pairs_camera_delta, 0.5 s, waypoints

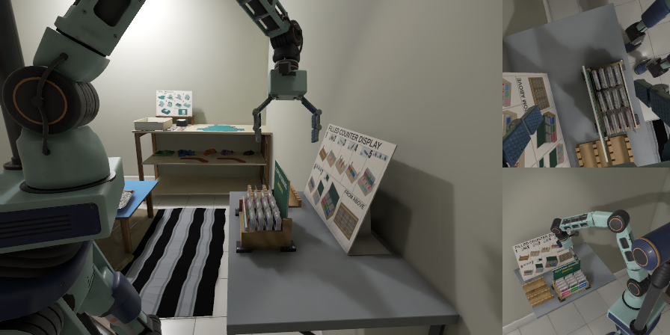R 95 -68 667, 1 100 -2, -100 0 -8, 137. Base. Camera 400, 3 -96 -28

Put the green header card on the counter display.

done
